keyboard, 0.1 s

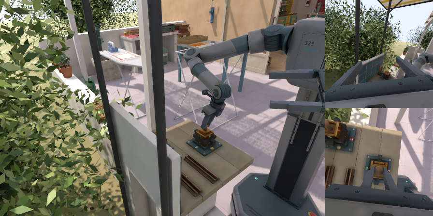R 226 660 961, -20 94 27, 81 0 59, 31. L 334 261 565, -92 12 38, 33 -30 89, 128. Camera 1583, -2 49 87, 100 4 0

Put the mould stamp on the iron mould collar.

R> f5 x5
